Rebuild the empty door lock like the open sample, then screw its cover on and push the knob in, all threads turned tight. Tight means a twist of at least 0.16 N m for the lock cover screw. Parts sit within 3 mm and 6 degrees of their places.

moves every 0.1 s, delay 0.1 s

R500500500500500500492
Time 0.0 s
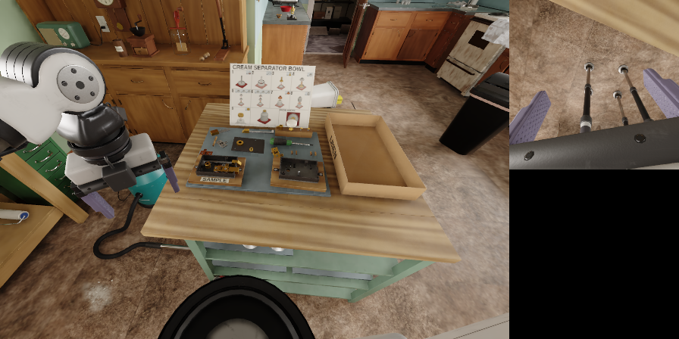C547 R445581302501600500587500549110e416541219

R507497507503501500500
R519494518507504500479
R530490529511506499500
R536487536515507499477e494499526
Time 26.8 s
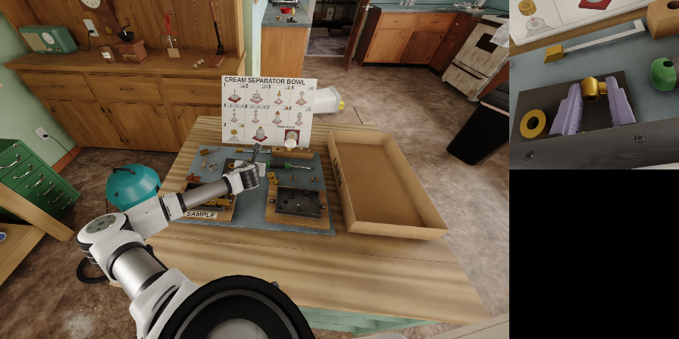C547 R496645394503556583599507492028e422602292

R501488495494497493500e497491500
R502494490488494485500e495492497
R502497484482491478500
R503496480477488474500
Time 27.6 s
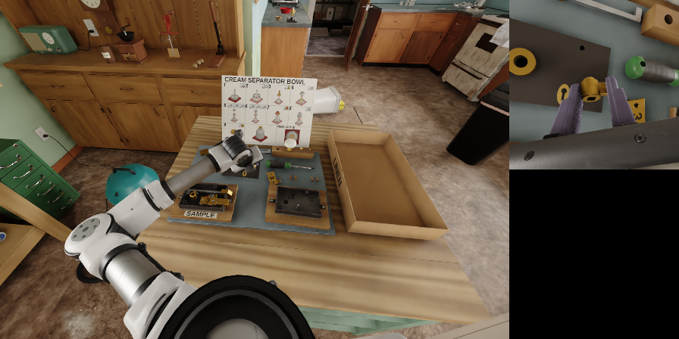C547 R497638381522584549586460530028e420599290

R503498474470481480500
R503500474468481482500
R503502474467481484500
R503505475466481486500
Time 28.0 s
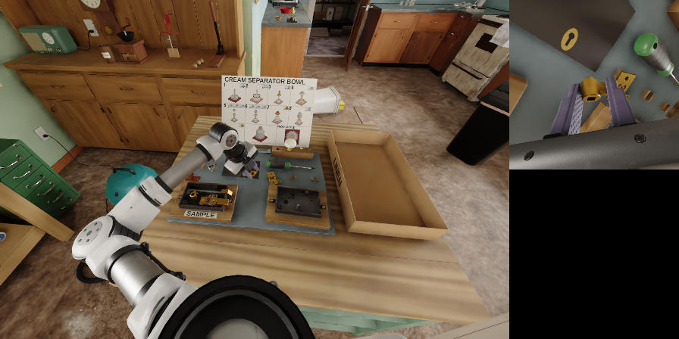C547 R499638370538591517560462571028e421602290

R502508477467482489500
R502511480470484492500
R502515485479489495500
R501517491488494497500
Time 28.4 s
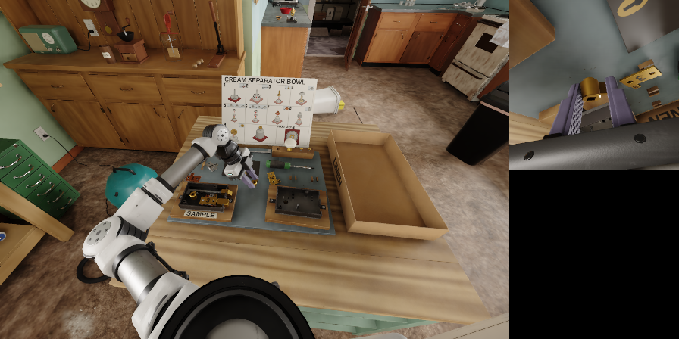C547 R500642361551585487535493594028e423605292

R500511496494498499500
hold
hold
hold
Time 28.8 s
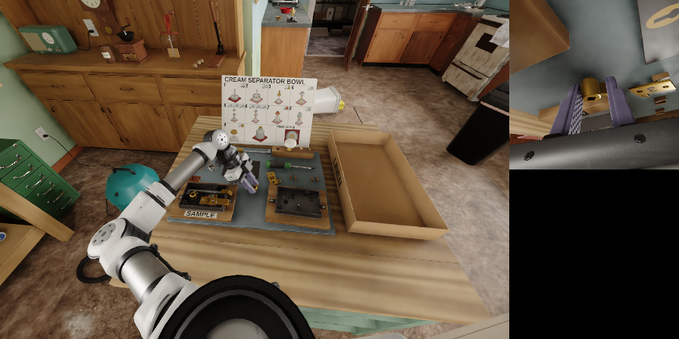C547 R500645359553583482532500595028e424608292

R500501500
R500503500
R500504500
R499504501
R499504501
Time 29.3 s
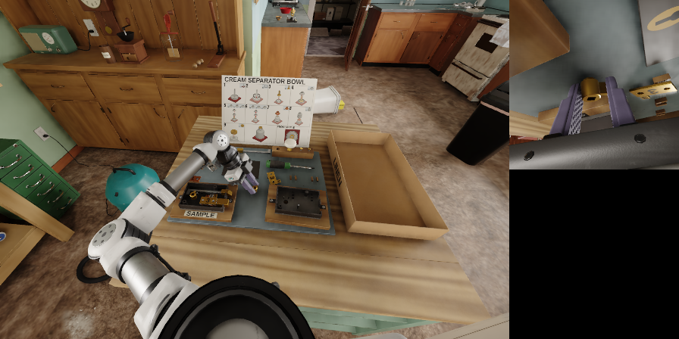C547 R500646359553583482532500595028e424608292

R500500500
hold
hold
hold
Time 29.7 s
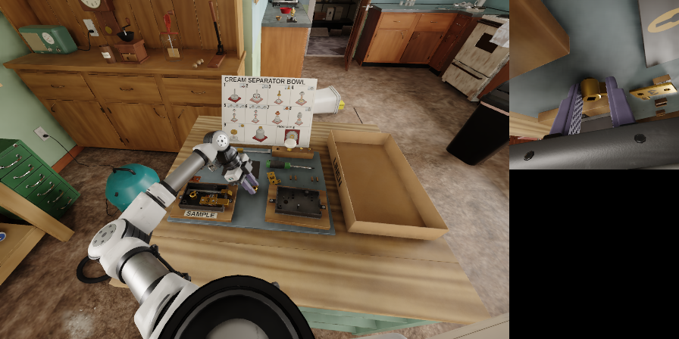C547 R500647359553583482532500595028e424608292

hold
hold
R500500500500500500513
hold
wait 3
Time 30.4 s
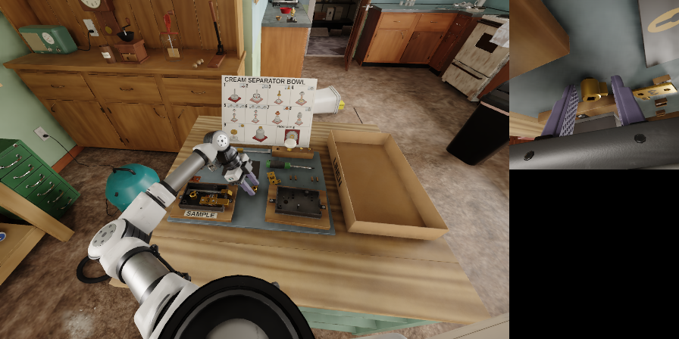C547 R500647359553583482532500595041e424608292

hold
R500495500
R500490500
R500484500
R500481500501501500500
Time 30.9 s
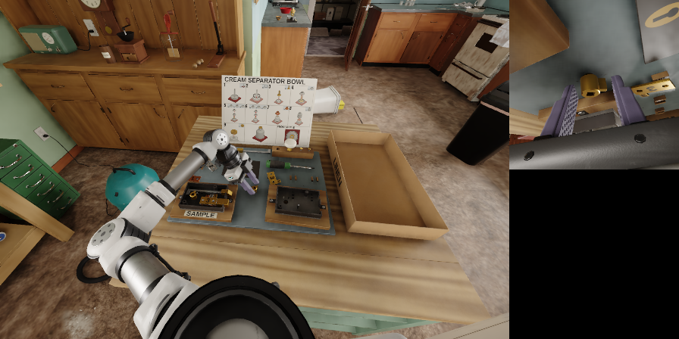C547 R500645359552583482532500595041e424607292

R500487500507509501500
R500495500513519503497
R500499500518528505500
R499500500521535506500
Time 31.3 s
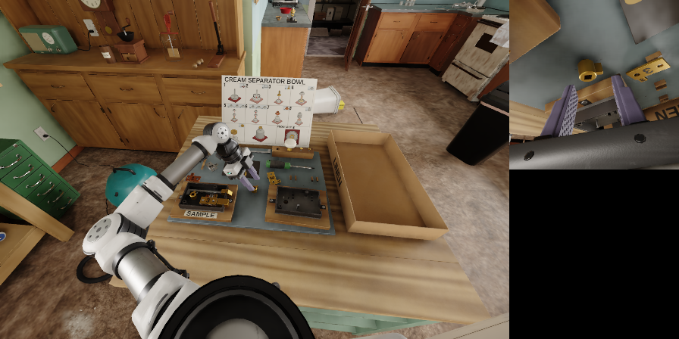C547 R500639359549586484545492589041e423603293

R499500499521538506500
R499501499519539507500e503491508
R500501500517540508496
R500501500516541509495
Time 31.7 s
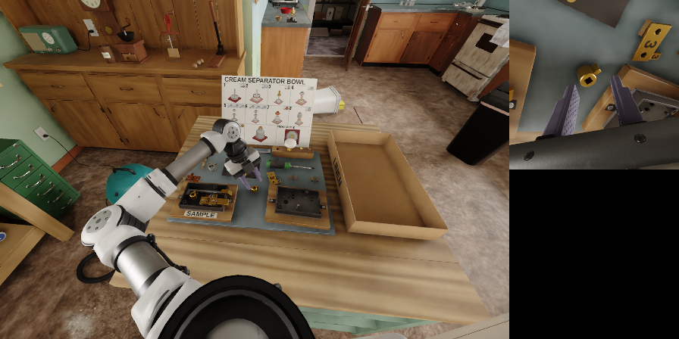C547 R499639359533594489585476548038e424599296

R499501499514542509500
R499501499512542509500
R499501500509541510500e505487510
R500501499507539510497
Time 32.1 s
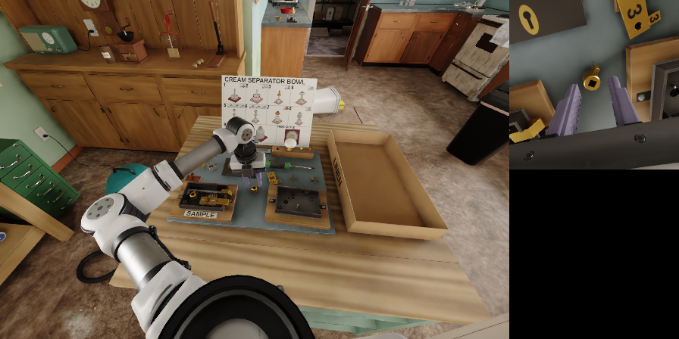C547 R499640359515599495597484484033e425593300

R500501500505532509500
R500501500504524507500
R500501500502513503500
R499500500500504501500
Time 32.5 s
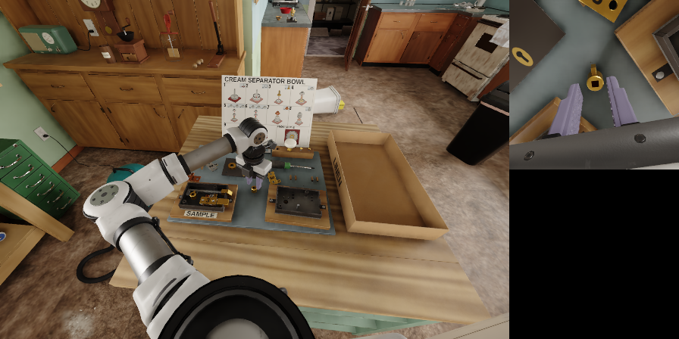C547 R499640358501600500580499440030e427588303

hold
R500500500
hold
R500502499
R500504498500501500500
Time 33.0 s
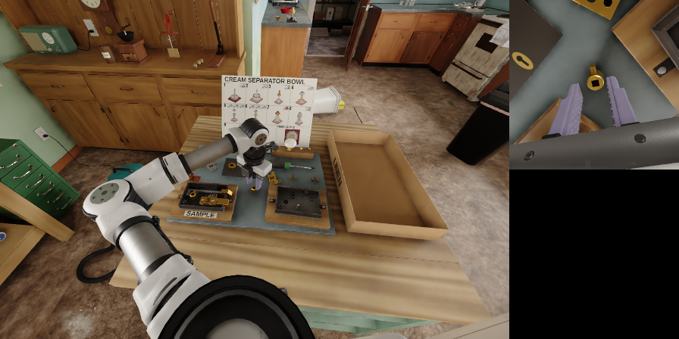C547 R499640358500600500577500437030e427588304

R500506498
R500506499
R500506500
R500506500
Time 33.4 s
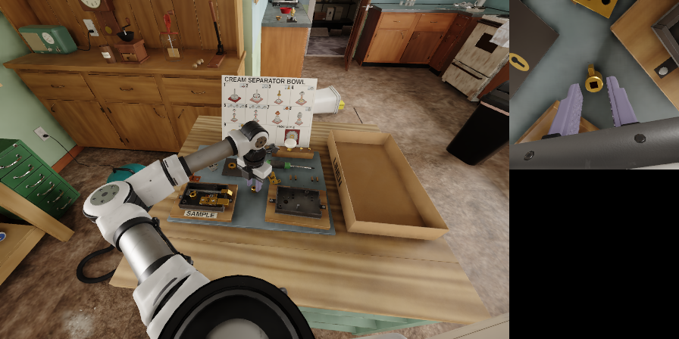C547 R499642358500600500577500436030e427589303

R500506500
R500505500
R500505500
R500506500
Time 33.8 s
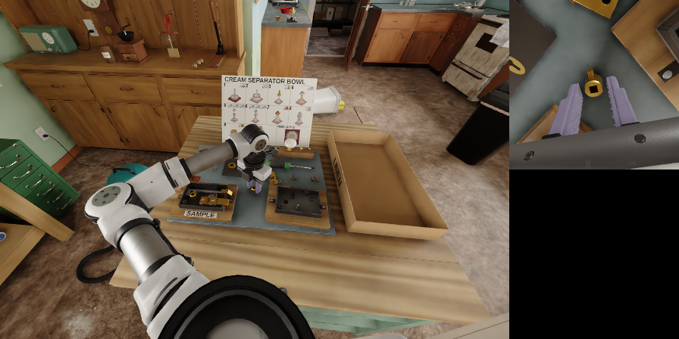C547 R499645358500600500577500436030e427590303

R500506500
R499506500
R500505500
R500505500
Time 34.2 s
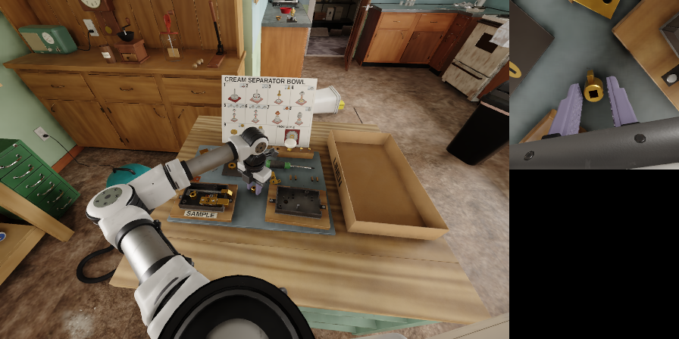C547 R499647358500600500577500436030e427591303

R500506500
R500506500
hold
R500500500
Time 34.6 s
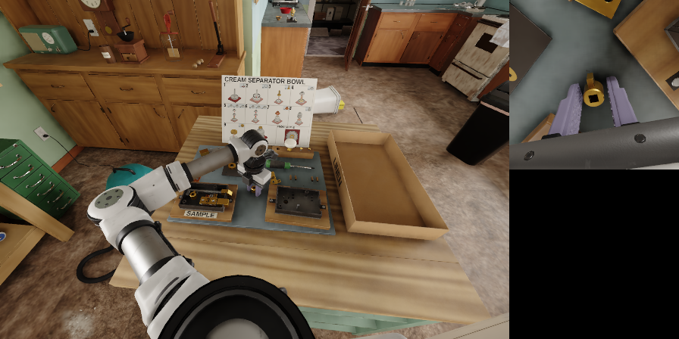C547 R499649358500600500577500436030e427592303

hold
hold
hold
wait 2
R500498500
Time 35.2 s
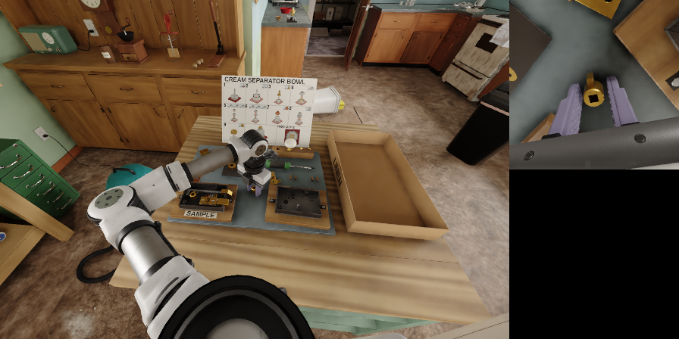C547 R499649358500600500577500436030e427592303

R500495500500500500470
hold
hold
hold
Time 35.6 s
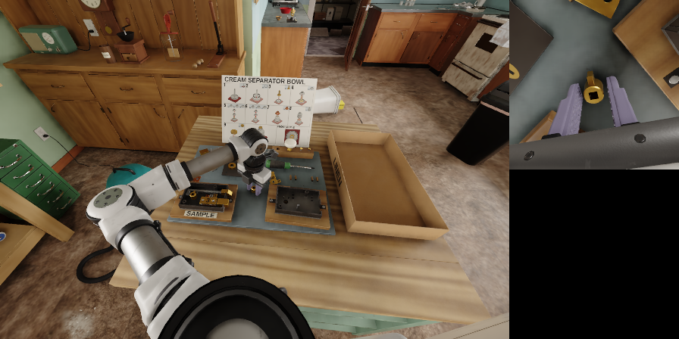C547 R499648358500600500577500436030e427591303

hold
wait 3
R500497501
R500493500
R500488500
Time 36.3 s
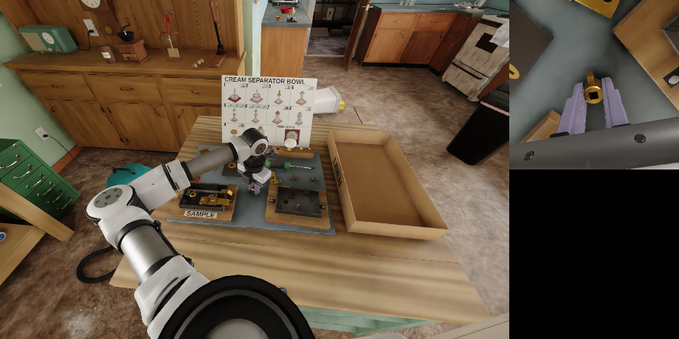C547 R499648358500600500577500436019e427591303

R500483500
R501477499
R505474497500498500500
R517476491500491500500
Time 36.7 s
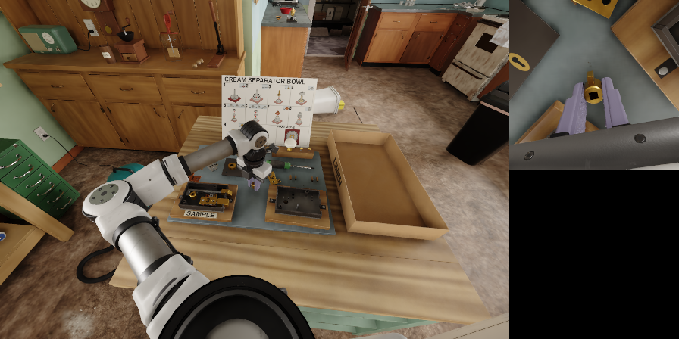C547 R499641358500600500577500436019e427587303

R529481483500483500500
R537489479500479500500
R541495477500478499500
R541498477500477499500
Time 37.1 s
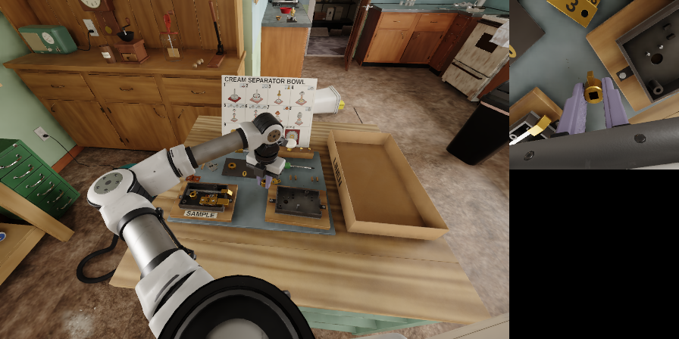C547 R509632352500600500589500454019e431583308

R538500479500478500500e522504519
R528506485500485500500e517506514
R516512491500491500500e509507507
R506509496
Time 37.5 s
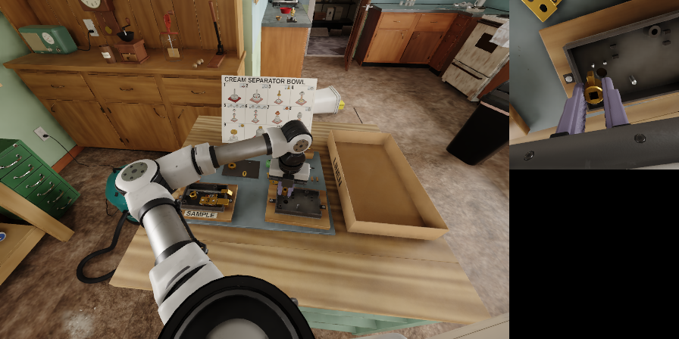C547 R525633343500600500598500481019e439584316

hold
R500500500500500499500
hold
hold
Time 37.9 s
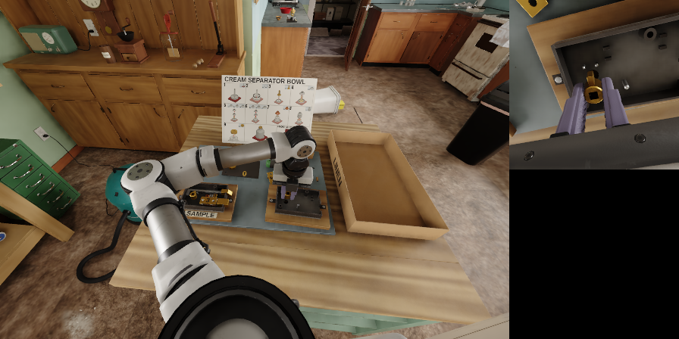C547 R526635342500600500599500485019e440585316

hold
R500500501
R500501501
hold
R500503500
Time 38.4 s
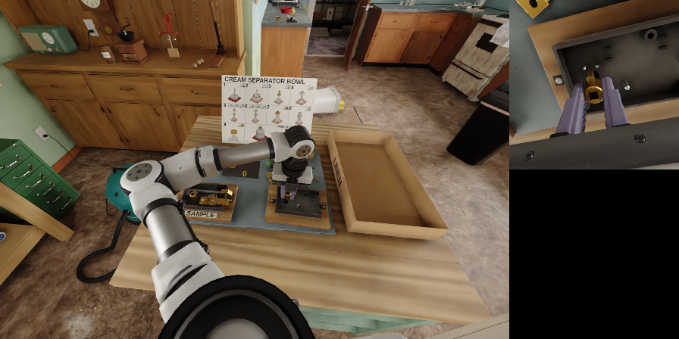C547 R526635342500600500599500485019e440586316

R500505500
R499506500
R499505500
R500505500
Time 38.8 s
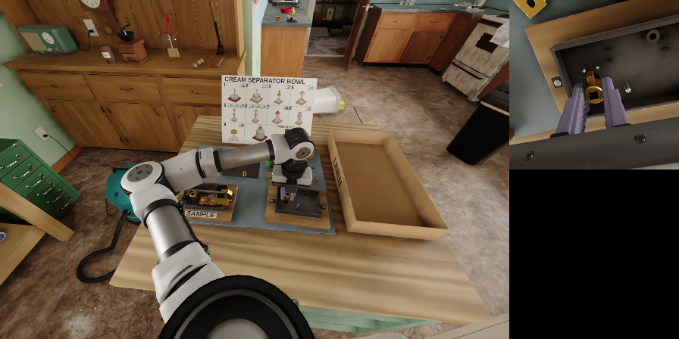C547 R526637342500600500599500485019e440586316

R500505500
R500505500
R500505500
R500505500
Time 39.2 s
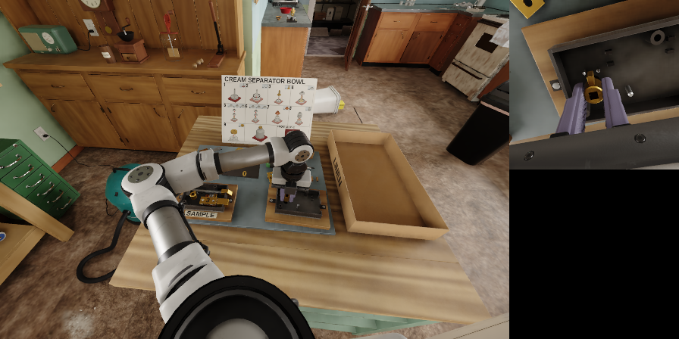C547 R526639342500600500599500485019e440587315

R500506500
R500506500
R500505500
R500505500
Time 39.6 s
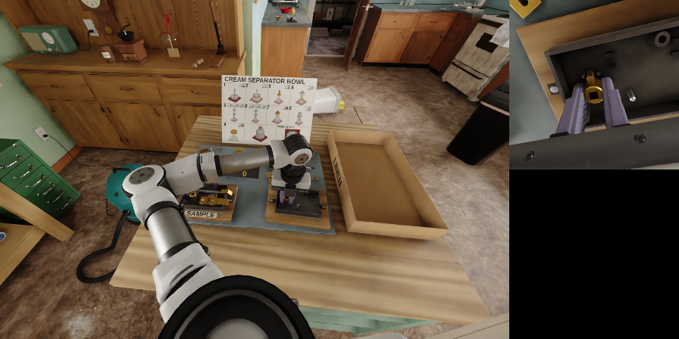C547 R526642342500600500599500485019e440589315

R500505500
hold
R500500500
hold
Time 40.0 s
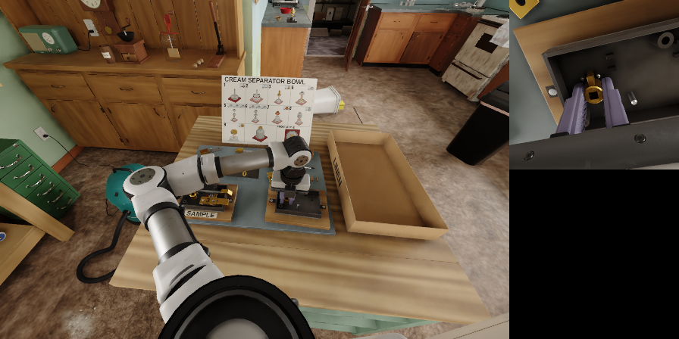C547 R526643342500600500599500485019e440589315

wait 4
R500500500500500500510
R500500500500500500505
hold
hold
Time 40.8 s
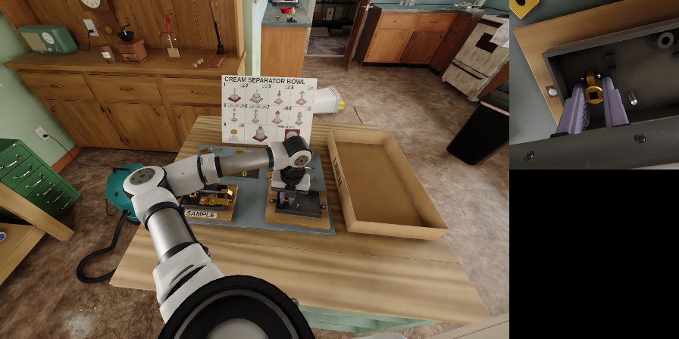C547 R526643342500600500599500485023e440589315

hold
hold
hold
R500497500
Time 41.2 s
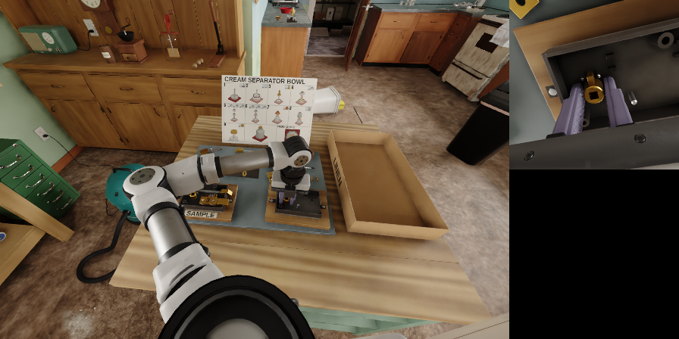C547 R526643342500600500599500485024e440589315

R500493500
R500486500
R500479500500500500503
R497479509504495499500
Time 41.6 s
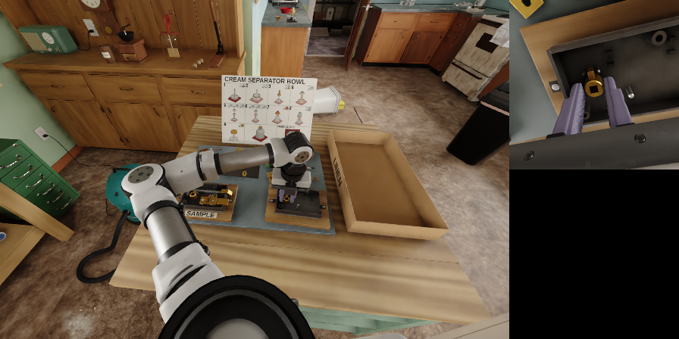C547 R526639342500600500599500485024e440588315

R492485524511486498505
R487491536516479496500
R485494542519476494503
R484495545520474491500
